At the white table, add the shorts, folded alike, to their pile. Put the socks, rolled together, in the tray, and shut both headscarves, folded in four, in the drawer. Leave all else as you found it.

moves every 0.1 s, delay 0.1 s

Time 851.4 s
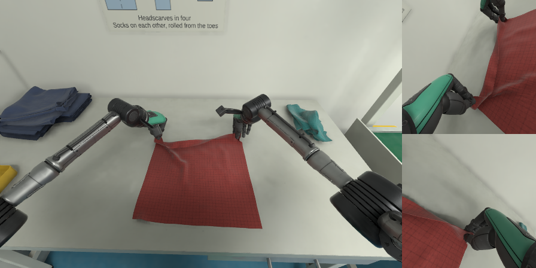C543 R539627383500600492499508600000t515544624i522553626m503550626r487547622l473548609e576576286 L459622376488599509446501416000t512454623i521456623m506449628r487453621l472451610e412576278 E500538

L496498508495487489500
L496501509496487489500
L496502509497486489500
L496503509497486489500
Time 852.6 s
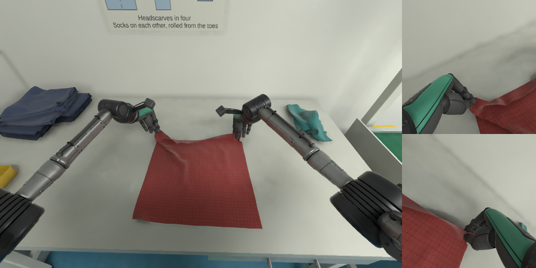C543 R539627383500600492499508600000t515544624i522553626m503550626r487547622l473548609e576576286 L456623385532595500498501400000t512453623i521456623m506449628r487453621l472451610e417578280 E500538

hold
L500499500
L500499499500500500500
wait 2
R500499501 L499500502500499500500
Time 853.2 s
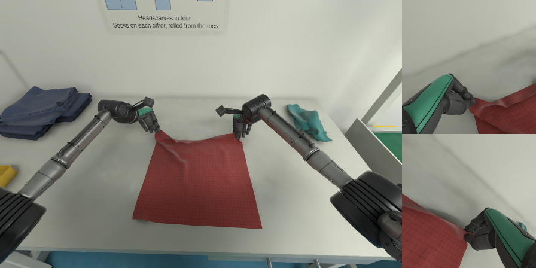C543 R539627383500600492499508600000t515544624i522553626m503550626r487547622l473548609e576576286 L456623386534594500501500400000t512453623i521456623m506449628r487453621l472451610e418578280 E500538

R501499502500499500500 L498500505500499501500
R501498503 L497500508500498501500
R502497503500498500500 L497500510500498502500
R502497504500498500500 L497500510500497502500
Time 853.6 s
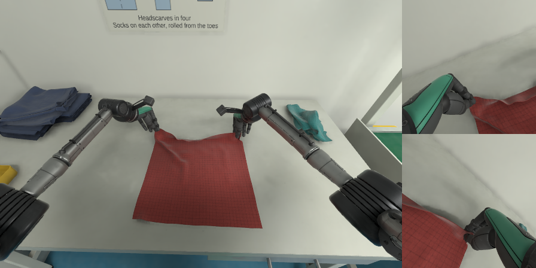C543 R539626384500600492498508600000t515544624i522553626m503550626r487547622l473548609e575576286 L455624388533594501503500400000t512453623i521456623m506449628r487453621l472451610e419577281 E500538

R503497504500497500500 L497500510
R502498503 L496501509500498501500
R501498502500498500500 L498500507500498501500
L499499504
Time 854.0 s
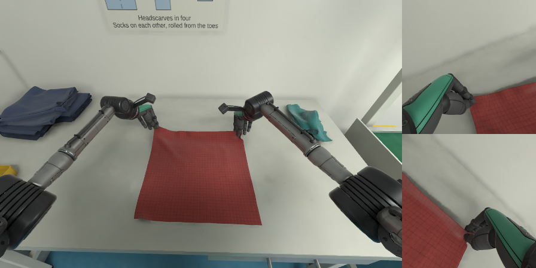C543 R540626385500600491494509599000t515544624i522553626m503550626r487547622l473548609e575574287 L454624392531595502505500400000t512454623i521456623m506449628r487453621l472451610e422575284 E500538

hold
R500499500
hold
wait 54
R500495495 L500495495501500500500
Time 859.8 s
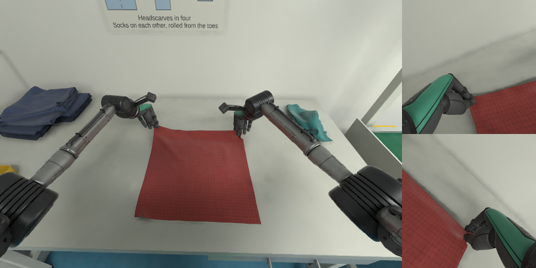C543 R540625386500600491494509599000t515544624i522553626m503550626r487547622l473548609e575574287 L454624393531595502506500400000t512454623i521456623m506449628r487453621l472451610e422575285 E500538

R500490491501500500500 L500489490
R501483485502500500500 L499482483501500500500
R500478481503500500500 L500477479502500500500
R501476478503500500500e524503488 L500475477
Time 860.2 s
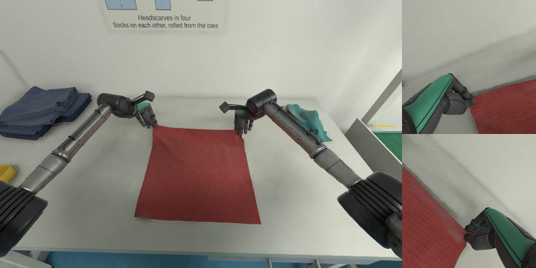C543 R540621381500600493494507600000t515544624i522553626m503550626r487547622l473548609e579575285 L454619388531595503506501400000t512454623i521456623m506449628r487453621l472451610e418576282 E500538

R500475478503500500500 L501474477502500500500
R501476478502500500500 L500474478
R500476479502500501500 L500475478501500500500
R501477477503500501500 L500476476502500500500
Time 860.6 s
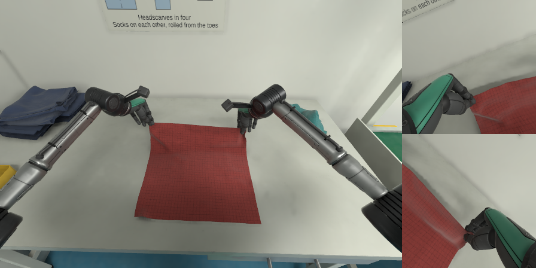C543 R540611373500600498494502600000t515544624i522552626m503550626r487547622l473548609e587576280 L454608379530595506506504400000t512454623i521456623m506449628r487453621l472451610e410578275 E500538

R501478476504500500500 L500478474503500500500
R501480474505500500500 L499480472504500500500
R500481473506500501500 L500482471505501500500
R500483472507500501500 L500482471505501500500e479496478
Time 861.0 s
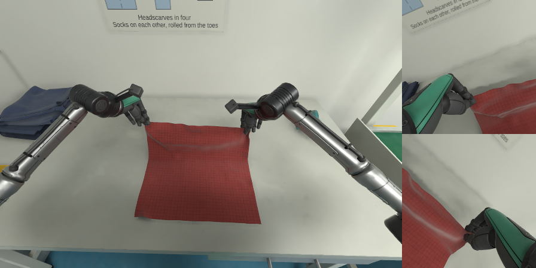C543 R540602363500600505494495600000t515543624i522552626m503550626r487547622l473548609e594577274 L454600369530595511507509401000t512454623i521456623m506449628r487453621l472451610e403578268 E500538

R501483472507500500500 L500482471505500500500
R501483473506500500500 L499482471505500500500
R501483473506500501500 L500484470505500500500
R500486473507500501500 L500488471505500501500
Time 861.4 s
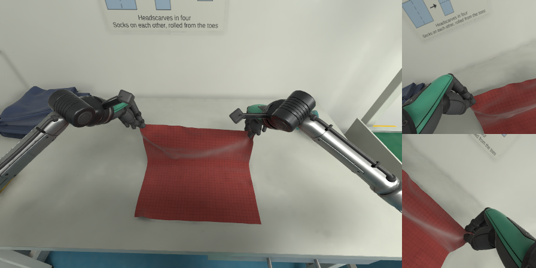C543 R541595353499599515494485599000t515543624i522552626m503550626r487547622l473548609e602577267 L454593358530594518506517402000t512454623i521456623m506449628r487453621l472451610e395577259 E500538

R501491472507500501500 L500494471506500501500
R501502472507500500500e518497477 L500505471506500501500
R501512472507500500500 L500513470507499501500
R500518472507500500500 L500518470507499501500
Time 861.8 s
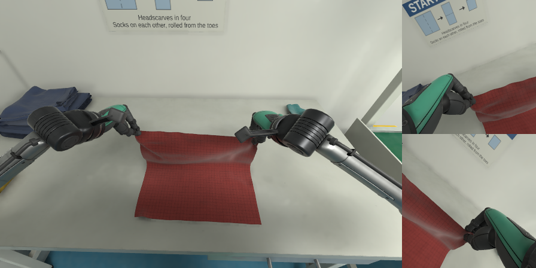C543 R541593342499597525494475597000t515543624i522552626m503550626r487547622l473548609e608576258 L454592346529592526506525403000t512454623i521456623m506448628r487453621l472451610e388575249 E500538

R500518473508500501500 L500518471508500502500
R500518473508500501500 L500518471508500502500
R501518472508500501500 L501518471508500502500
R500518472507500501500 L501519471507499501500
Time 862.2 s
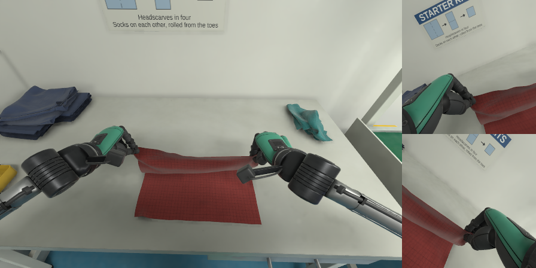C543 R541600332498593536494464593000t515543624i522552626m503550626r487547622l473548609e614576246 L454598335526589536506536407000t512454623i521456623m506448628r487453621l472451610e384574234 E500538

R500519473507500500500 L500520472507499501500
R500521475506500500500 L500523474506499502500e508505463
R501523477506500500500 L500525476505499502500
R501524478506500501500 L500525477505499502500
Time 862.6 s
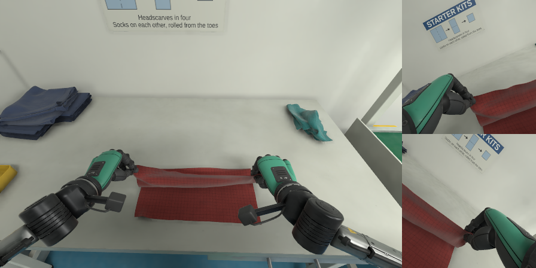C543 R541608322497590544494456590000t515543624i522552626m503550626r487547622l473548609e618574236 L454607324524586545505545411000t512454623i521456623m506448628r487453621l472451610e386575219 E500538

R501524478505500501500 L499526477505499502500
R500524478505500500500 L500526477505499502500
R500523479505500500500e500501486 L500525478505499502500
R500519482505500500500e500501489 L500520482505499501500
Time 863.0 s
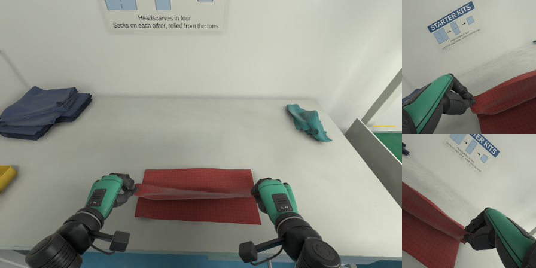C543 R541618313497586551495449586000t515543624i522552626m503550626r487547622l473548609e618574228 L454617315522583551505551414000t512453623i521456623m506448628r487453621l472451610e394579204 E500538

R501514487 L500515487503500501500
R500507493502500500500 L500508493502500501500
hold
hold
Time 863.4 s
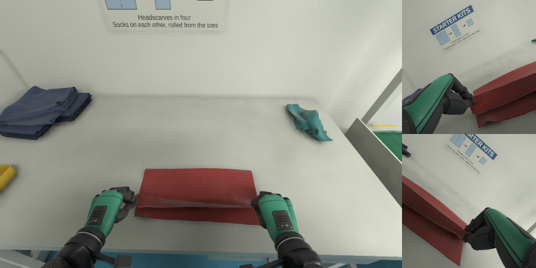C543 R541623308497584554495445584000t515543624i522552626m503549626r487547622l473548609e618574224 L454622310521581554505555416000t512453623i521456623m506448628r487453621l472451610e403581192 E500538

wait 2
E500502
E500517
E500542
E500564
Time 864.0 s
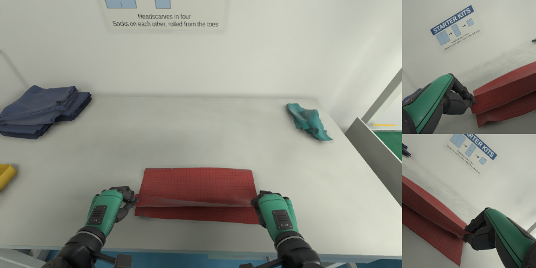C544 R541622309497584554495445584000t515543624i522552626m503549626r487547622l473548609e618574224 L454622310521581554505555416000t512453623i521456623m506448628r487453621l472451610e403581192 E500539

E500567
E500548
hold
hold
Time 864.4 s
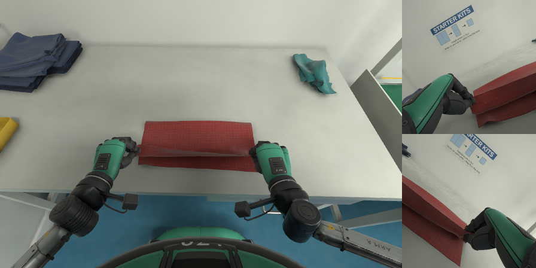C558 R541618312497584554495445584000t515543624i522552626m503549626r487547622l473548609e618570227 L454618314521581554505555416000t512453623i521456623m506448628r487453621l472451610e403577196 E500552

hold
hold
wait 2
R500496505499500500500 L500496506499500500500
R500491511 L500490512498500499500
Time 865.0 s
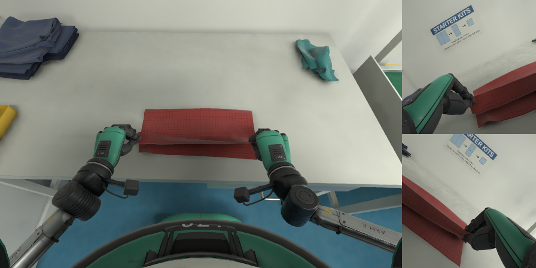C560 R541618312497584554495445584000t515543624i522552626m503549626r487547622l473548609e618569228 L454617314521581554505555416000t512453623i521456623m506448628r487453621l472451610e403576196 E500554

R500484519498500500500 L500484521498501499500
R500480525497500500500 L499480526497501499500
R500477527496500500500 L499477529496501499500e473493545
R500477527496500500500 L500477529496501498500e476491545
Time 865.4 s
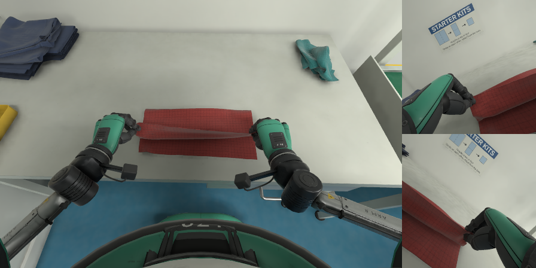C560 R541612319497585552495448585000t515543624i522552626m503549626r487547622l473548609e618569232 L454612322522583552505552415000t512453623i521456623m506448628r487453621l472451610e395576207 E500554

R499477526497500500500 L500477529497501498500t507472485
R499478526497500500500 L500478529496501499500
R500478528496500499500 L500479530496500499500
R500479529496500499500 L500481532496500499500
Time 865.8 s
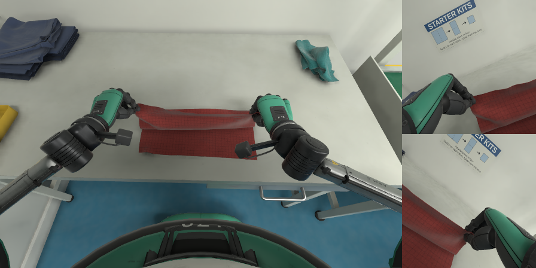C560 R541604329497588547495452588000t515543624i522552626m503550626r487547622l473548609e617571239 L454603333524585547505547412000t512453623i521456623m506448628r487453621l472451610e388573225 E500554

R500481529496500500500 L500483533496500499500
R500481529496500500500e493501526 L500483533496501500500
R499481529496500500500e492500528 L500483532496501500500
R499481528496500500500 L500483531496500500500
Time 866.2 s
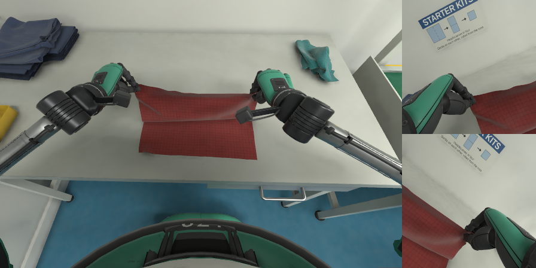C560 R541596341498591542495458591000t515543624i522552626m503550626r487547622l473548609e613572249 L454596346525587542506542409000t512453623i521456623m506448628r487453621l472451610e388573240 E500554

R499484524497500500500 L500486526497500500500
R500488518498500500500 L500489519498500500500
R500494509 L500494510
hold
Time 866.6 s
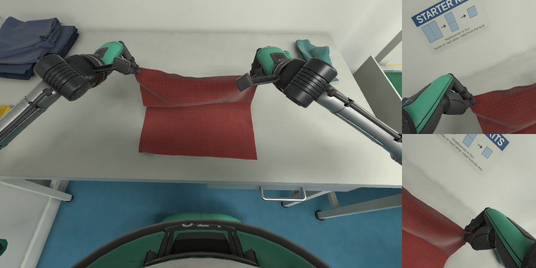C560 R541590350498593537495463593000t515543624i522552626m503550626r487547622l473548609e610572258 L454591357525589538505538408000t512453623i521456623m506448628r487453621l472451610e390573251 E500554

hold
hold
hold
hold
